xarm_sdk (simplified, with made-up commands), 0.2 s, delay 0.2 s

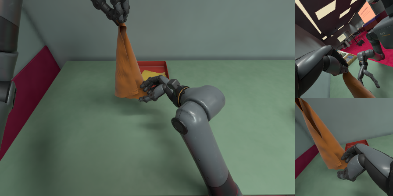R 467 13 178, 11 82 -57, 99 -13 0, 40, tips 17 19 124, 26 75 125, 6 75 125, -15 76 121. L 501 71 413, -17 -47 -86, 28 82 -50, 0, tips 17 -39 125, 24 -52 125, 6 -50 126, -13 -48 121. Base. Head 0 49. Camera 128 1 534, 66 0 -75, 0 -100 0
right.set_servo_cartesian([466.8, 12.7, 178.3, -180.0, -55.4, 82.3])
right.set_gripper_position(350)
right.move_thumb(16.9, 18.7, 123.6)
right.move_index(26.1, 74.6, 124.8)
right.move_middle(5.6, 74.9, 124.6)
right.move_ring(-15.2, 75.9, 121.4)
left.set_servo_cartesian([501.1, 71.2, 413.5, -149.7, -0.5, 160.8])
left.set_gripper_position(0)
left.move_thumb(16.5, -38.8, 124.8)
left.move_index(23.9, -52.4, 124.8)
left.move_middle(5.6, -50.3, 126.3)
left.move_ring(-12.6, -47.6, 121.1)
base.move(0.0, 0.0, 0.0)
head.move(-0.1, 48.7)

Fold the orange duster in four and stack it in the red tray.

right.set_servo_cartesian([481.0, 13.7, 176.8, -180.0, -55.5, 82.3])
right.set_gripper_position(352)
right.move_thumb(17.0, 18.1, 123.6)
right.move_index(26.2, 74.8, 124.8)
right.move_middle(5.6, 75.2, 124.7)
right.move_ring(-15.6, 75.6, 121.4)
left.set_servo_cartesian([501.1, 70.3, 413.9, -149.7, -0.5, 160.8])
left.move_thumb(19.4, -61.5, 116.0)
left.move_index(22.9, -41.3, 120.8)
left.move_middle(5.6, -41.6, 121.9)
left.move_ring(-13.0, -47.9, 121.0)
base.move(0.2, 0.0, 0.0)
